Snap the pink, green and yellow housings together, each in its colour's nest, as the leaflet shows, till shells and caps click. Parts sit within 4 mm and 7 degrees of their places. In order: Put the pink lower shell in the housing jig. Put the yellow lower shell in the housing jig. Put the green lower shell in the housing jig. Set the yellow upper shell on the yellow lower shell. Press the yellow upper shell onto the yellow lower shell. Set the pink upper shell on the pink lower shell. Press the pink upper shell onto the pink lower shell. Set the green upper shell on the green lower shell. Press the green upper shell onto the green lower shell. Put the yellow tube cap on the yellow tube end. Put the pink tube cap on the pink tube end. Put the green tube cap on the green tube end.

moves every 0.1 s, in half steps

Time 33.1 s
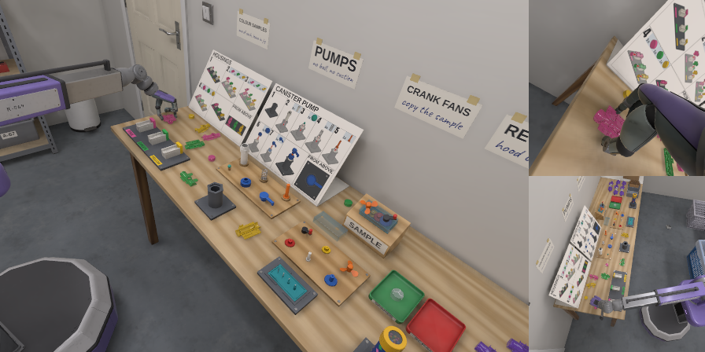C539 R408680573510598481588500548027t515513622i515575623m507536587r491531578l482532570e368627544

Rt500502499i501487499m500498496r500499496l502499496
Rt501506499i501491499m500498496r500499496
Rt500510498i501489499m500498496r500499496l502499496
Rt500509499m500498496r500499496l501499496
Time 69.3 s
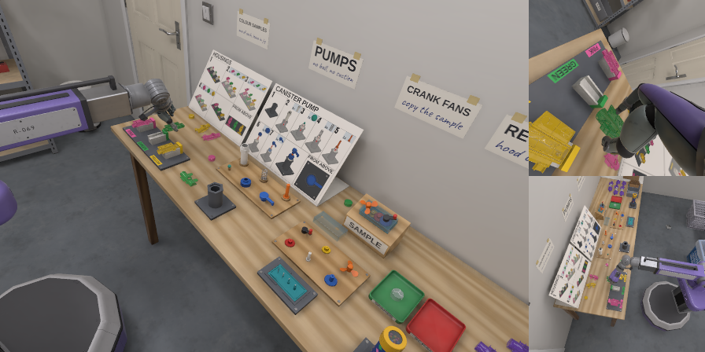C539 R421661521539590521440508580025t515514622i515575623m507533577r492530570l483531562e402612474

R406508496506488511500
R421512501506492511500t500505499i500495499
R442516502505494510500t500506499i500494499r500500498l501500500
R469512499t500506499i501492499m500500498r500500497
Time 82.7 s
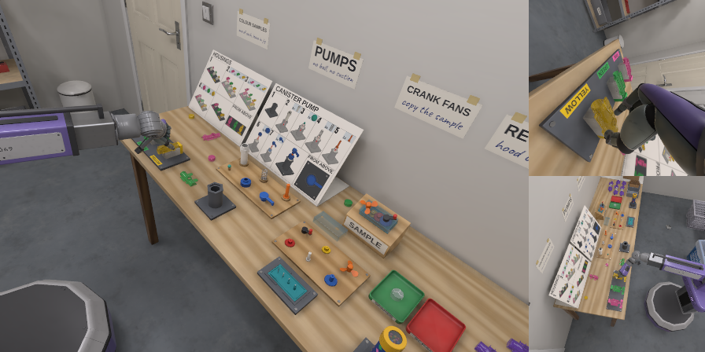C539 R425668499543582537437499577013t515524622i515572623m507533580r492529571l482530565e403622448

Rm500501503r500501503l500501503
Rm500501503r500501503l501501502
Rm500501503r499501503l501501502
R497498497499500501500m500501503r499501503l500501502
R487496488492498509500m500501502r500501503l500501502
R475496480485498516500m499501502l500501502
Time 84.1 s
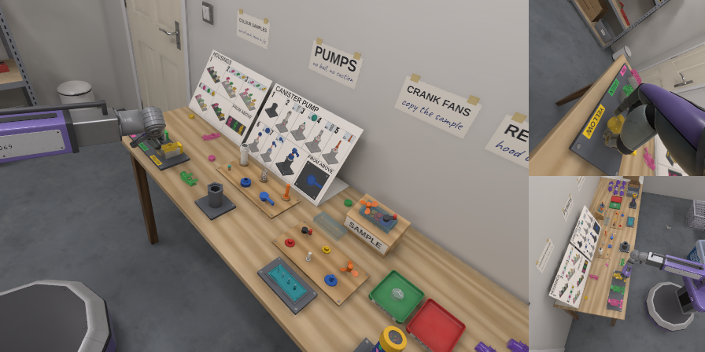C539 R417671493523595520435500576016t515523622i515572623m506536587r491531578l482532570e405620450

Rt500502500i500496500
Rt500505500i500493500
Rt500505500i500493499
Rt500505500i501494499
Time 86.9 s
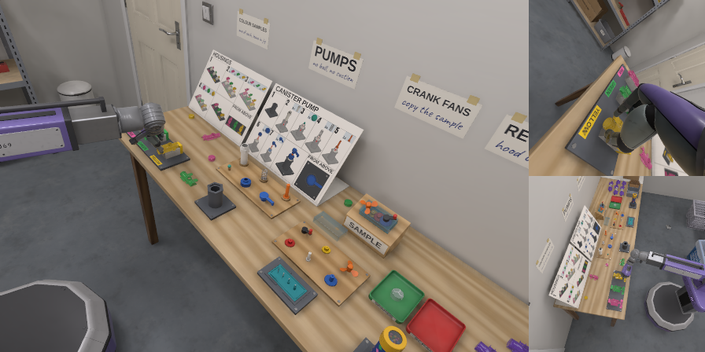C539 R417667493523595520435500576009t515527622i515566623m506536585r491531578l482532569e405618450

R508470510i500495500r500500501
R511478515t500505500i500499500
R515488519t500504500
R515494519t500505500i501497500
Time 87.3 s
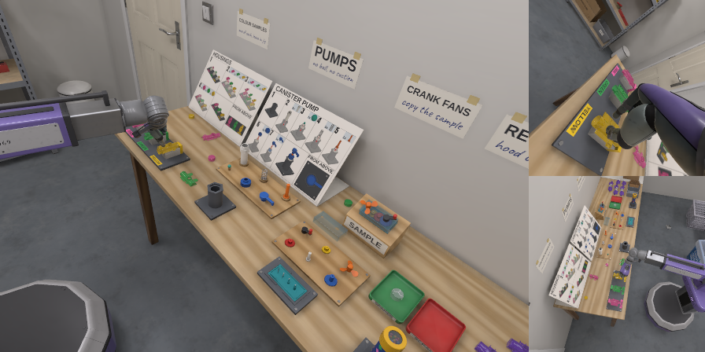C539 R419663496523595520435500576002t515533622i516564622m506536586r491531579l482532570e407614453

R514498518t500505500i501495499
R511500515t500504500
R509504511t500504500i500497500
R505506507t500504500i499504501
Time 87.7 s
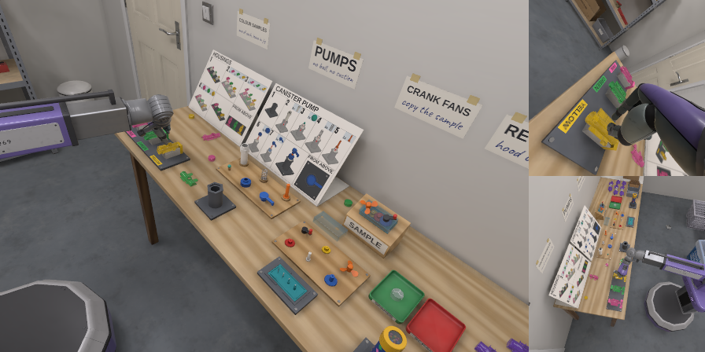C539 R422664499523595520435500576000t515538622i516559622m506536586r491531579l482532570e410614456

R500506503t499505500i499504501
R500506500t500505500i500499500
R500506497i501496499
R500508497i501495499
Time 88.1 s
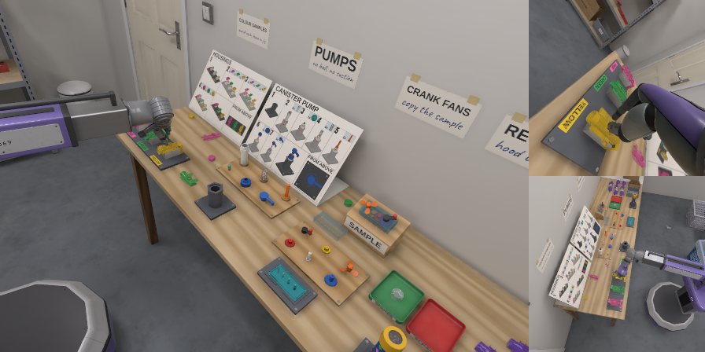C539 R422665499523595520435500576000t515541623i516559622m506537587r491531579l482532570e410616457

R499510499
R500514500t500503499i500499500
R501518501i500499500
R501522501i500498500
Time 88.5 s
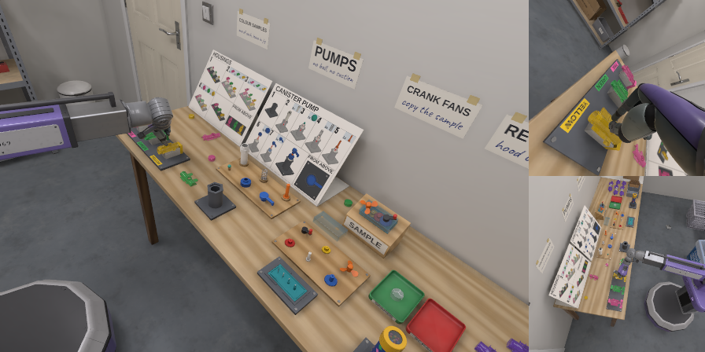C539 R422666499524595520435500576000t514542622i517557621m506537586r491531579l482532570e410616456

R500524503i500496499
R502522504t501500500i500499500
Rt503504499i501496499m501498499r500499497l501500499
Rm501498497r500499496l501500497
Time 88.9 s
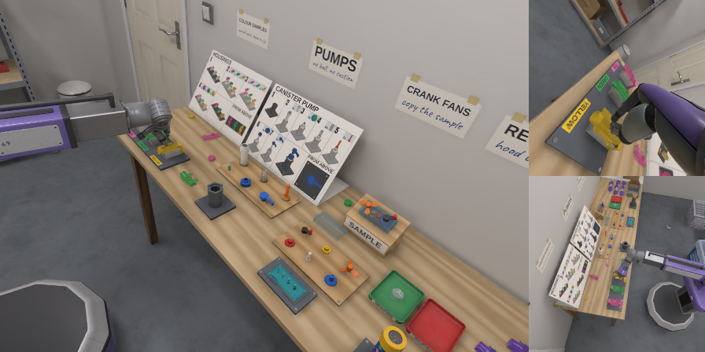C539 R421667499524595520435500576000t513542621i517554621m506537586r491531578l482532569e409617456

Rm501498496r500499496l501499496
Rr500499496l501499497
R503518506m500498496r500499496l501500497
R503512506r500499496l501500498
R503504506
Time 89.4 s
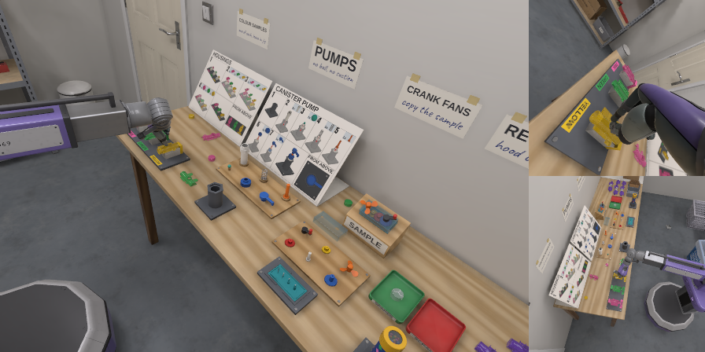C539 R422666499524595520435500576000t513542621i517554620m506537584r491530572l483531564e409617456

R502494504t502505499i500497499r500500497
R500488503m501498497
R499488501m501498497
Rl501500500
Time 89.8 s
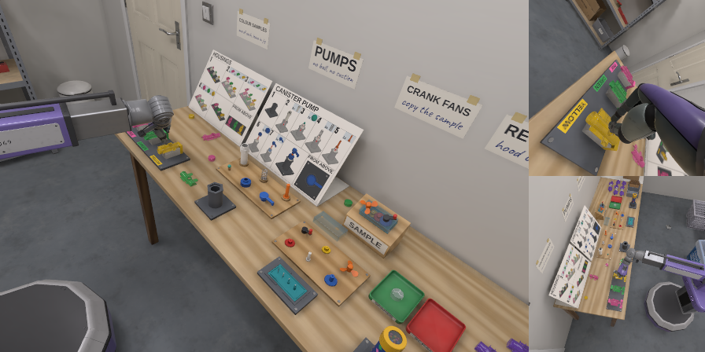C539 R422665499523595520435500576000t515542622i517554620m506536583r492530571l483531564e410615457

Rm500498497
hold
Rm500498497
R506490505501500499500
R516474518503502497500m501498497
R532470537504506493500
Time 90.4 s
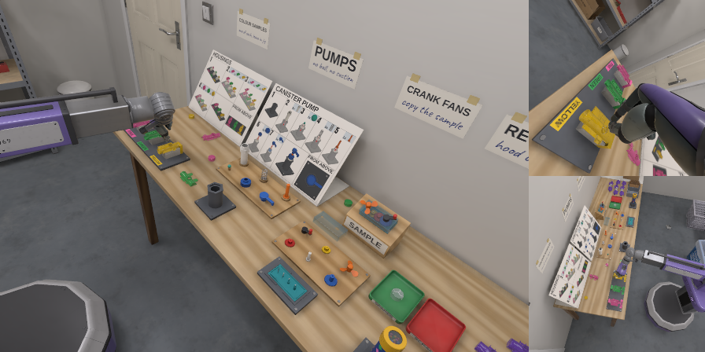C539 R424661502525595521436500577000t515542622i517554620m506536582r492530571l483531563e411613458

R547480556508508488500
R558492571509510487500t500503499i500499500m500499498r500500499l501500501
R562500575511510485500t500496500i499506501m500499500r500501502l500500502
R562508575511510485500t500487500i498513502m500500503r500501503l500500505
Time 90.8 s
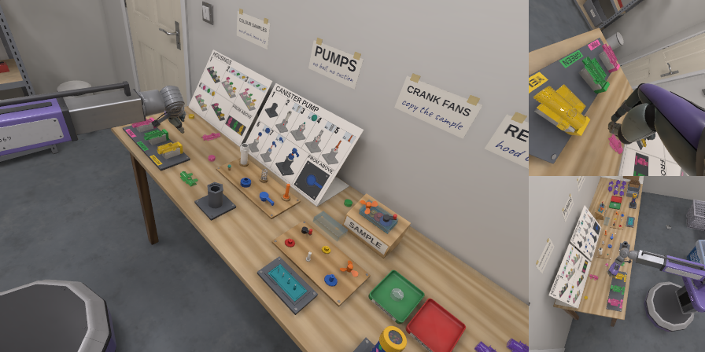C539 R436660516534591524441501581000t515540622i517557621m506535583r492530572l483531564e417612468

R562512575512510484500t500485500i498514502m500501504r500501503
R560518573512510484500i499510501r500501503l500500504
R559522572512510484500t500494500r499501503l500501502
R554524565511510488500m500500501l500501502
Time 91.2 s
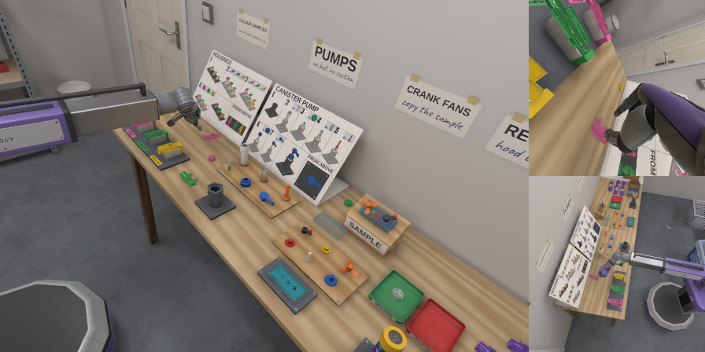C539 R449664532545585528447501585011t515526622i515569623m506537586r491531577l482531569e423617479

R544522550509508490500
R527516533505504491500l500501502
hold
R501500501
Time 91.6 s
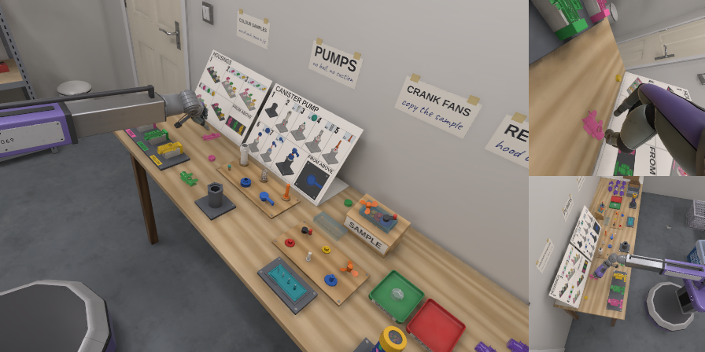C539 R454667538549582529449500586012t515526622i515569623m506536587r491532578l482532570e427622486

hold
hold
R513522506
R525546514503500500500
R529552518
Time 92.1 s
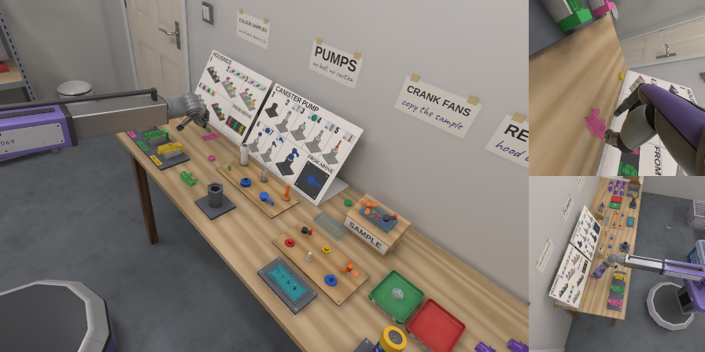C539 R457672540549582529449500586012t515526622i515569623m506536587r491532578l482532570e429626487

R523538513
R516526509
R512518505
R506510503
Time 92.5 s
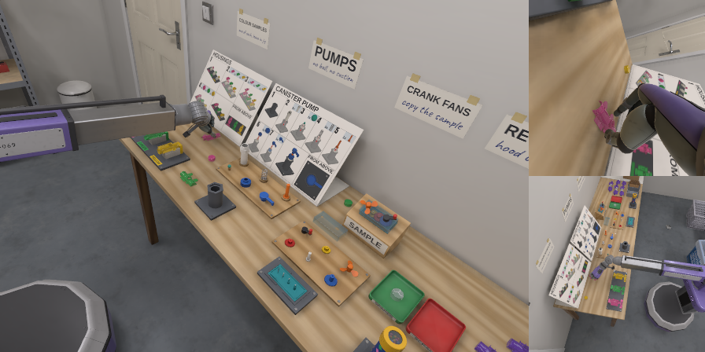C539 R461678542549582530449499586012t515526622i515569623m506536587r491532578l482532570e433632489

R504504501
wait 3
R499498499
hold
hold
R497498497
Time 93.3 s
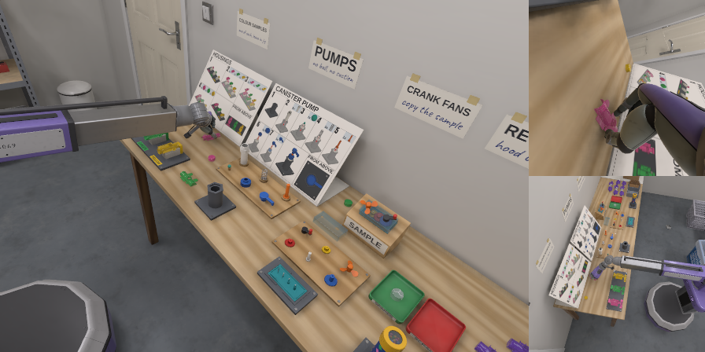C539 R461679543549582530449499586012t515526622i515569623m506536587r491532578l482532570e434633490

hold
hold
hold
R500496500
Rt500502500i500496499
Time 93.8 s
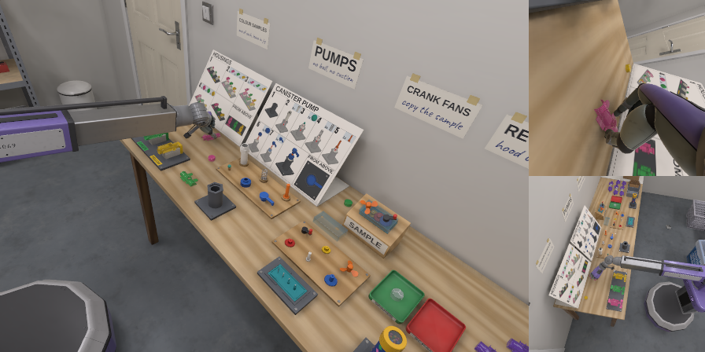C539 R461679543549582530449499586012t515526622i515569623m506536587r491532578l482532570e433633490

R501496499t500505500i501493499
Ri500495499
Rt500504500i500500501
Rt500504500
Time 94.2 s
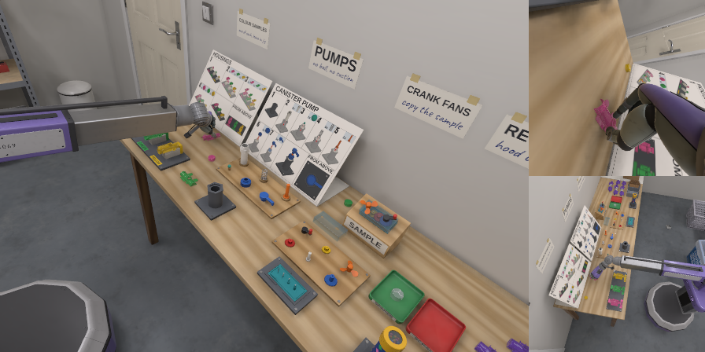C539 R461679543549582530449499586005t515531622i515565623m506536587r491532578l482532570e434633490

Rt500504500i500501500
Rt500504500i500497500
Rt500504500
Rt500504500i500499500
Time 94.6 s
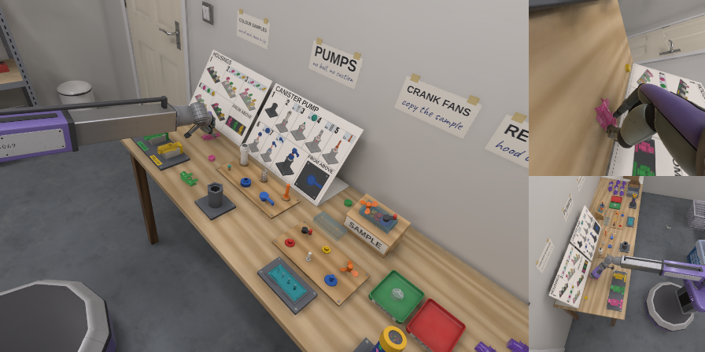C539 R461679543549582530449499586001t515534622i515564623m506536587r491532578l482532570e434633490

Rt500503499m500500499
Rt501506497i501495499m500498496r501499496l501500497
Rl502499496
Rt500507498i501492499m500498496r500499496
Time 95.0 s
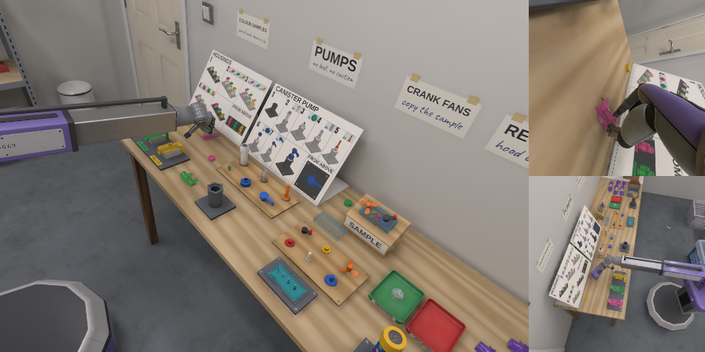C539 R461679543549582530449499586000t515536621i516564622m506535583r492531575l483531567e434633490

Rm500498496r500499496l502500496
Rm500498496r500499496l501499496
Rt501507498m500499496r500499496l501499496
Rt502508497i501495499m500499496r500499496l501500497
Rm500499496r500499496
